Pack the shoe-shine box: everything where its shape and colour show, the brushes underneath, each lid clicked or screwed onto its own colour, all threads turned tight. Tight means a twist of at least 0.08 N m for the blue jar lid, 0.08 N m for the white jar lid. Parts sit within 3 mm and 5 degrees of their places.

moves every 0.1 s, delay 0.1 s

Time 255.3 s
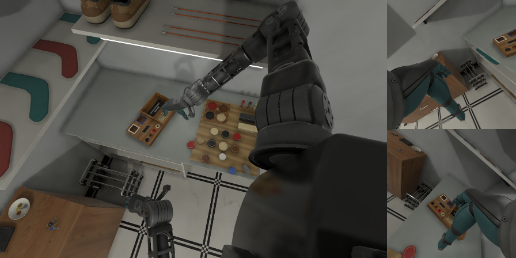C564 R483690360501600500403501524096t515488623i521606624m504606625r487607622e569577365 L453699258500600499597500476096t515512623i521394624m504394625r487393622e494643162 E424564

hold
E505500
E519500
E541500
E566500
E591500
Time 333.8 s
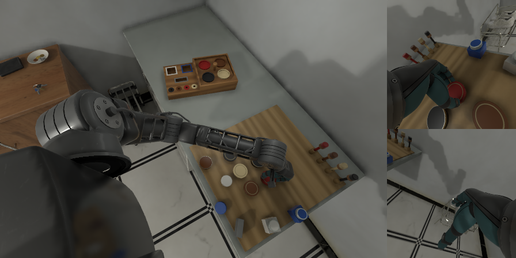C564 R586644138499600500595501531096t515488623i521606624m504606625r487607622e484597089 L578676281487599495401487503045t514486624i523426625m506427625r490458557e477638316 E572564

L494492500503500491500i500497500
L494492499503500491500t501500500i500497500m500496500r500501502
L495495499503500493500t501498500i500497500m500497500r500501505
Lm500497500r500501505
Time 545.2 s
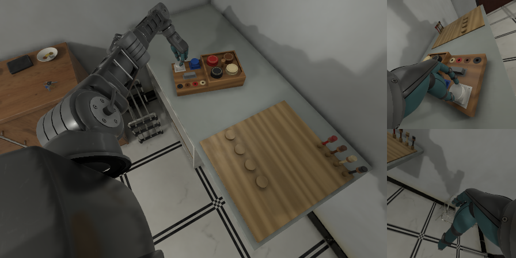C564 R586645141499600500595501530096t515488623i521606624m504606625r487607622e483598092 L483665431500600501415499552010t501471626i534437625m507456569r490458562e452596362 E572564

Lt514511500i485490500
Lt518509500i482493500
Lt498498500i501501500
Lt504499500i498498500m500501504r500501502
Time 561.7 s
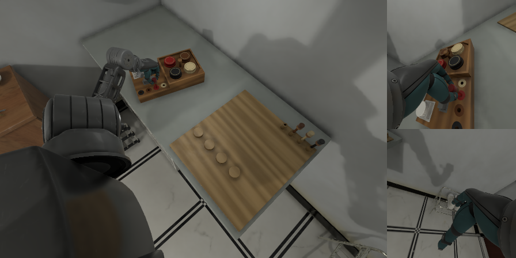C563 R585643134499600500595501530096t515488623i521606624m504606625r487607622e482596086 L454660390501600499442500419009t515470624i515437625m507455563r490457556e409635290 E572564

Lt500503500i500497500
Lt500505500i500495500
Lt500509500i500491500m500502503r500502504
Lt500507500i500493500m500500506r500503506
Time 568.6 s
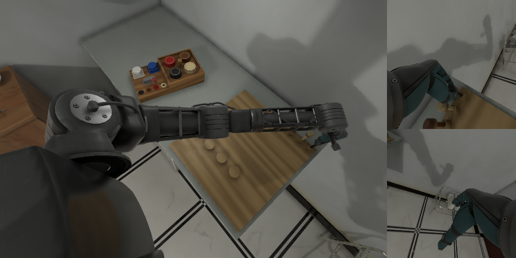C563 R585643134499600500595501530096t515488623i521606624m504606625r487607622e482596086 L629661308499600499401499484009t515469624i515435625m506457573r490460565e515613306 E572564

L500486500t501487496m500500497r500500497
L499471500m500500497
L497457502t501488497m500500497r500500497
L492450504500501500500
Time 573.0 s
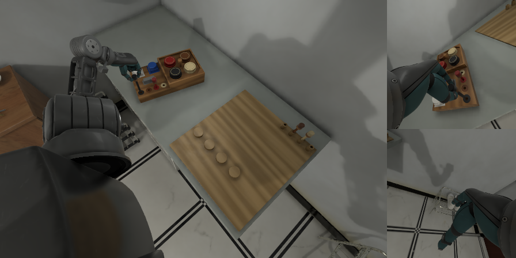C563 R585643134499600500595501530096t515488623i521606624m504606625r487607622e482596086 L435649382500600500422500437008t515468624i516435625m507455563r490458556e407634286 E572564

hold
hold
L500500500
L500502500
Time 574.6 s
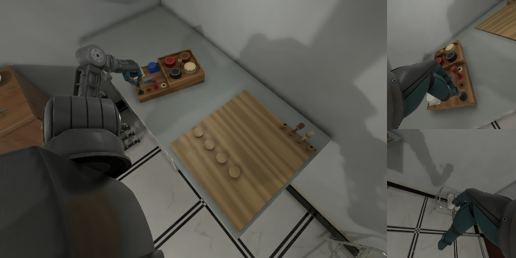C563 R585643134499600500595501530096t515488623i521606624m504606625r487607622e482596086 L435655382501600500423501436000t516460623i516444624m507457568r490459561e408635284 E572564

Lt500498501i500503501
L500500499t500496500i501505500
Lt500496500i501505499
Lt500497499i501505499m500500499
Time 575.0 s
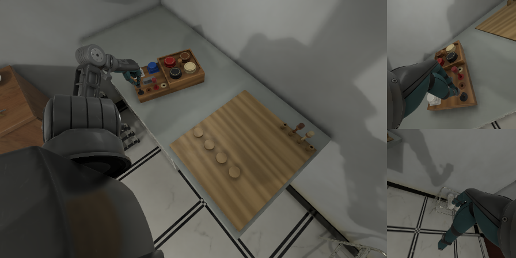C563 R585643134499600500595501530096t515488623i521606624m504606625r487607622e482596086 L436655381501600500423501436000t515460624i516446626m507456575r490460566e408635284 E572564

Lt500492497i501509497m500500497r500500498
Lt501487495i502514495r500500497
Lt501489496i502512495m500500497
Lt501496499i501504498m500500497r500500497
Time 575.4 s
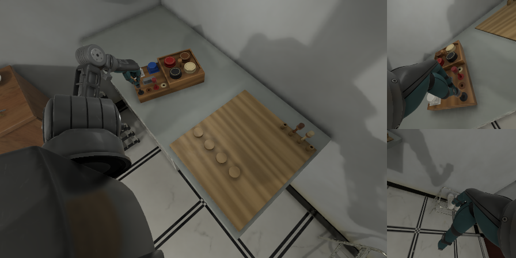C563 R585643134499600500595501530096t515488623i521606624m504606625r487607622e482596086 L436655381501600500423501436000t515458624i517449625m507456572r490460564e408635284 E572564

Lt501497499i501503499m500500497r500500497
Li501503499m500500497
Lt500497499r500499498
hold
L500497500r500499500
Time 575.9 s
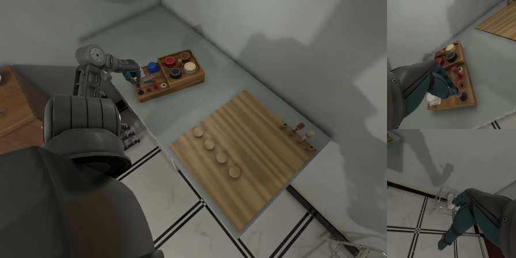C563 R585643134499600500595501530096t515488623i521606624m504606625r487607622e482596086 L435655381501600500423501436000t515459624i517448626m507456568r490460560e408635284 E572564

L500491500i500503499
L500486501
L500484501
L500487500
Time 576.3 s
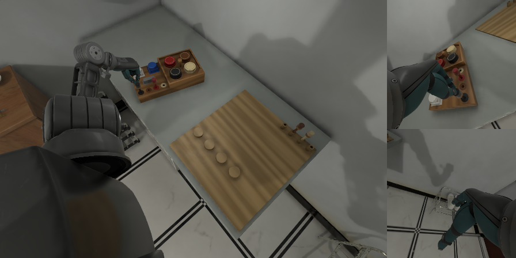C563 R585643134499600500595501530096t515488623i521606624m504606625r487607622e482596086 L435651382501600500423501436000t515459624i517448626m507456568r490459560e407634285 E572564

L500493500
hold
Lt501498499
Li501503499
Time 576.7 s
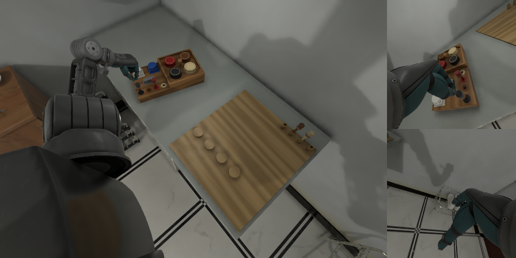C563 R585643134499600500595501530096t515488623i521606624m504606625r487607622e482596086 L435648382501600500423501436000t515459624i517448626m507456568r490459560e406633286 E572564

L503496499500502500500t500499499i500501499m500500501r500500501
L509486498500504500500t500508500i499492501m500500503r500501503
L518482496500508500500t500518501i499481501m500500505r500501505
L527487494500514500500t500521500i499479500m500500506r500501505
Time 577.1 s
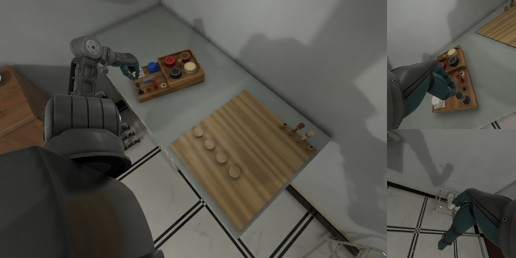C563 R585643134499600500595501530096t515488623i521606624m504606625r487607622e482596086 L437645381501600500421501439000t515461624i517446625m507456569r490459561e406633288 E572564

L534494491500517500500m500500502
L537498490500518500500t500507500m499500502
L538499490500519500500i499497500
L538499491500519500500i499499500
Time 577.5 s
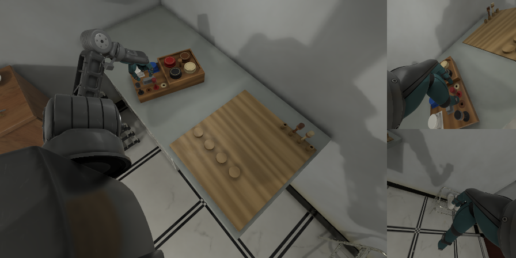C563 R585643134499600500595501530096t515488623i521606624m504606625r487607622e482596086 L450642378501600500409501458024t515481624i516426625m507456573r490460566e406632293 E572564

L539500490500519499500
L541500489500519499500
L543500488500519500500
L546500488500519500500
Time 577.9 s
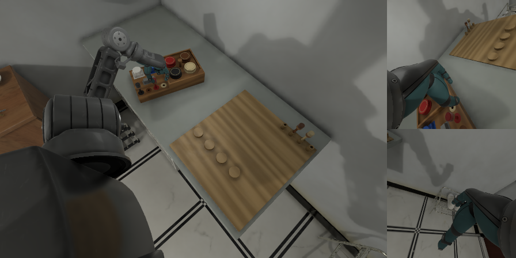C563 R585643134499600500595501530096t515488623i521606624m504606625r487607622e482596086 L467642373501600500401501485025t515481625i515425625m506457574r490460566e408631300 E572564

L549500488500518500500
L551500486500517500500e519500526
L552499485500516499500
L553499485500515499500
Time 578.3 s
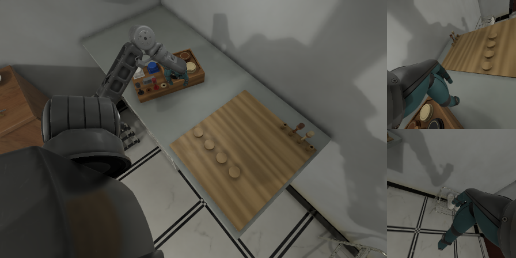C563 R585643134499600500595501530096t515488623i521606624m504606625r487607622e482596086 L491642367500600500401500515025t515481625i515425625m506457574r490460566e416631314 E572564

L553500485500513500500t500499500
L552500485500511500500
L552499485500509499500
L552499485500507499500
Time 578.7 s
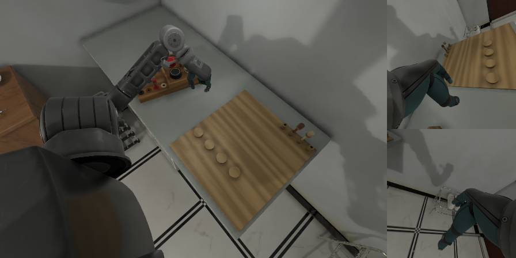C563 R585643134499600500595501530096t515488623i521606624m504606625r487607622e482596086 L510642361500600500405500532025t515480625i515425625m506457574r490460566e424630323 E572564

L552500484500505499500
L552500484500503499500
L552500484e538500512
L552499484e541500508
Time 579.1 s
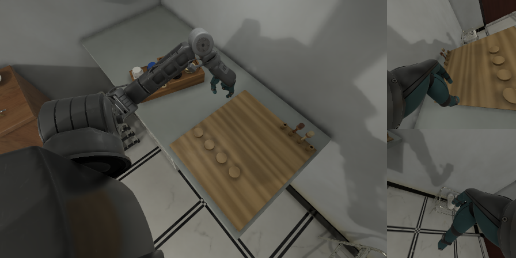C563 R585643134499600500595501530096t515488623i521606624m504606625r487607622e482596086 L533642354500600500408500540024t515480625i515425625m506457574r490460566e437628331 E572564

L553499483500498500500e542500505
L552499483500496500500
L552500483500494499500
L552500482500493499500
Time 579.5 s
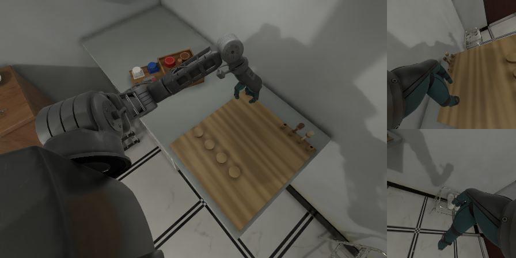C563 R585643134499600500595501530096t515488623i521606624m504606625r487607622e482596086 L558642346500600500407499536024t515480625i515425625m506457574r490460566e460627334 E572564

L551500482500491499500
L551499482500489499500
L551500482500487500500
L552500482500485500500
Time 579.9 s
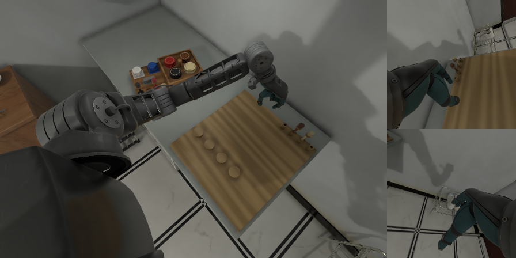C563 R585643134499600500595501530096t515488623i521606624m504606625r487607622e482596086 L580642338500600500403500522024t515480625i515425625m506457574r490460566e478626329 E572564

L552500482500484499500
L551500482500483499500
L548505483500483499500
L544513484500484500500
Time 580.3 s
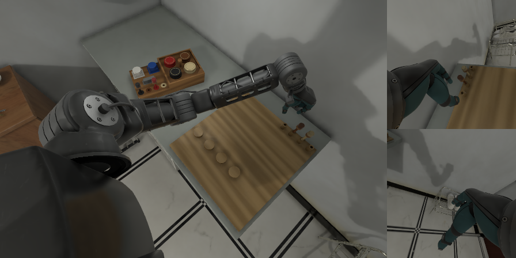C563 R585643134499600500595501530096t515488623i521606624m504606625r487607622e482596086 L599642332500600500400500502024t515480625i515425625m506457574r490460566e492624323 E572564

L534520488500488500500
L518523493501493499500
L505520498
L500512500
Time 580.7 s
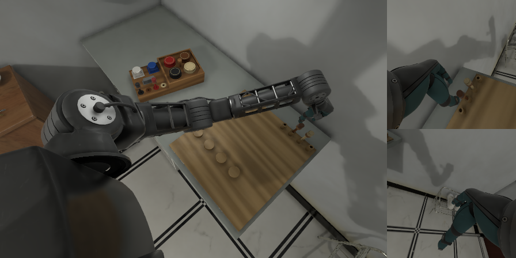C563 R585643134499600500595501530096t515488623i521606624m504606625r487607622e482596086 L614648326500600500401500484024t515480625i515425625m506457574r490460566e502621315 E572564

L500503501
hold
hold
L500511501499500501500t500498500i500502500
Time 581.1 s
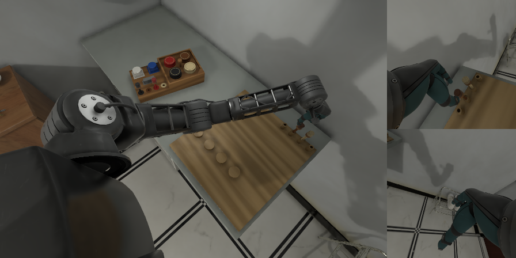C563 R585643134499600500595501530096t515488623i521606624m504606625r487607622e482596086 L614651326500600501401501484024t515480625i515425625m506457574r490460566e502622315 E572564

L500521501t501493499i501506499m500500498r500500499
L500523500499500501500t500497500i500502500m501500500r500500499
L500519499t500493499i500506499m500500499
L500511500t499503500i499499500m500500501r500500501
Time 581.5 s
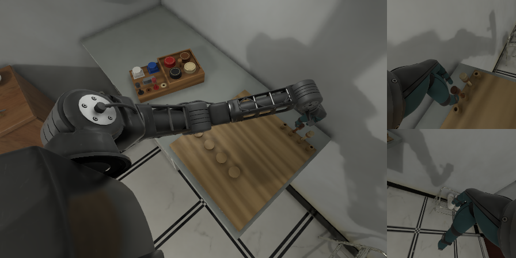C563 R585643134499600500595501530096t515488623i521606624m504606625r487607622e482596086 L614658327499600500401499484018t516476624i516429625m506457573r490460565e502623314 E572564

L500504500t500503500i500499500r500500501
hold
hold
Lt500496500i500503500
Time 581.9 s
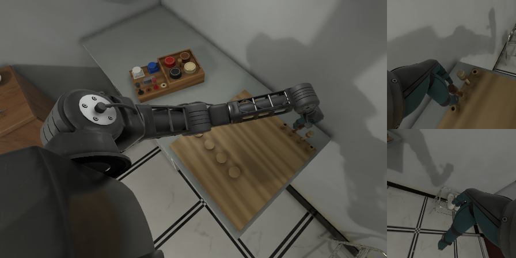C563 R585643134499600500595501530096t515488623i521606624m504606625r487607622e482596086 L614661327499600499401499484021t515478624i515428625m506457574r490460566e502623313 E572564

hold
Lt500496500
Lt500496500i500503500
Li500503500
Lt500497500
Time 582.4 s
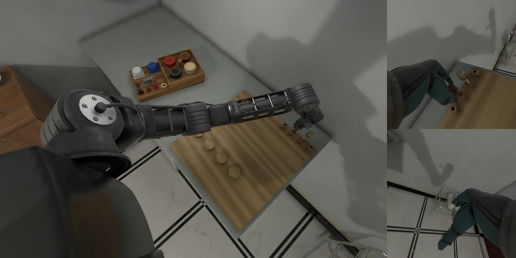C563 R585643134499600500595501530096t515488623i521606624m504606625r487607622e482596086 L614661327499600499401499484014t515473624i515431625m506457574r490460566e502623313 E572564

Lt500497500i500503500
Lt500497500i500503500
Lt500497500i500503500
Lt500501500i499500500
Lt500496499i500505499m500500499r500500499
Lt500491497i501510497m500500497r500500497
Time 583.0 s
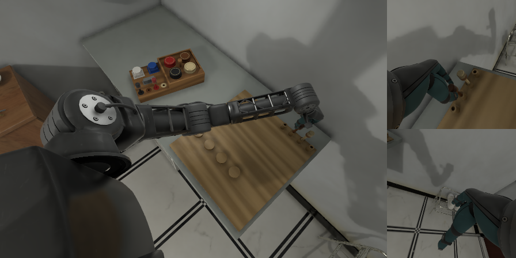C563 R585643134499600500595501530096t515488623i521606624m504606625r487607622e482596086 L614661327499600499401499484010t515470624i515434626m506457574r490460566e502623313 E572564

L500498500t501488496i502512496
L500486500m500500497r500500497
L500471501t501488497i501511497m500500497r500500497
L498457502m500500497
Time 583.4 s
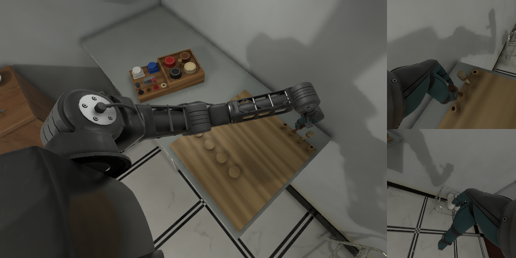C563 R585643134499600500595501530096t515488623i521606624m504606625r487607622e482596086 L614658326499600499401499484008t515469624i516436625m506457571r490460563e502623314 E572564

L493450504m500500497r500500497
L484450510500499500500i502511497m500500497r500500497
L475455516
L465465521500498500500m500500497r500499497
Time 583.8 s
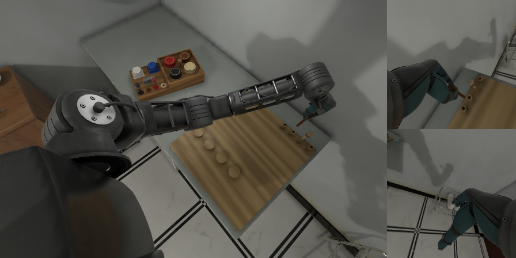C563 R585643134499600500595501530096t515488623i521606624m504606625r487607622e482596086 L611639329500600499401499483007t515468624i515435625m506457567r490460560e502620318 E572564

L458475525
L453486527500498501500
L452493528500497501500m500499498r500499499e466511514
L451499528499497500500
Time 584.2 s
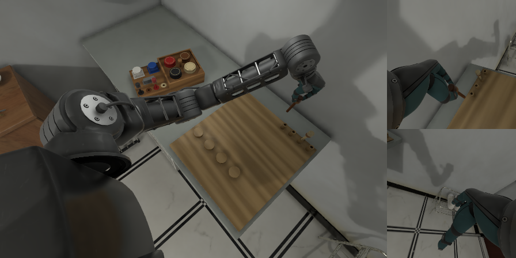C563 R585643134499600500595501530096t515488623i521606624m504606625r487607622e482596086 L594627339500600500402500481007t515468624i515435625m506457564r490459557e492622326 E572564

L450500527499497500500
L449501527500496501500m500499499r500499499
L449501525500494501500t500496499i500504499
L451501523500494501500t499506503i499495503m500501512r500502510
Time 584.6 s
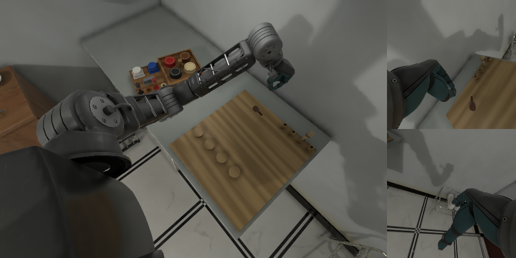C563 R585643134499600500595501530096t515488623i521606624m504606625r487607622e482596086 L572627351500600499403500476000t516458621i517445622m506455563r490458556e475626331 E572564

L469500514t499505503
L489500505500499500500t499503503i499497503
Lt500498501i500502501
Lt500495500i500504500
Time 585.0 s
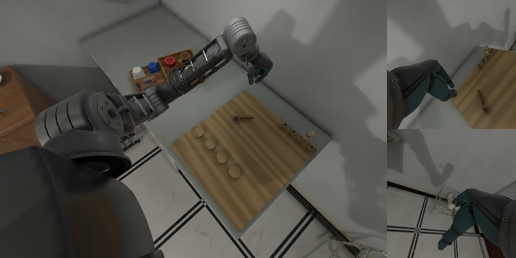C563 R585643134499600500595501530096t515488623i521606624m504606625r487607622e482596086 L559627357500600499405500470000t515463624i516440625m506457574r490460565e464628332 E572564

Lt500495500i501506500
Lt500496500i500500501
L500500500t500501501i500500501m500500501
Lt499515503i500485503m499499515
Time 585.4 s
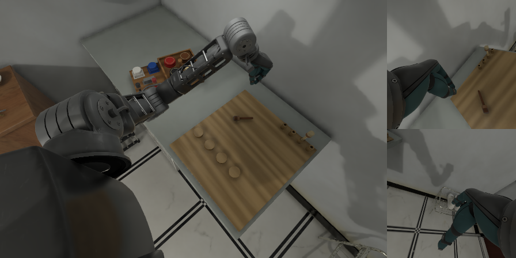C563 R585643134499600500595501530096t515488623i521606624m504606625r487607622e482596086 L559627357500600499405500470000t515458625i516444626m506456575r490460566e463628332 E572564

Lt500531503i502471502m498482538
Lt500545499i504458498m499451547
Lt501538497i507464496m501441535
Lt500525496m502453514
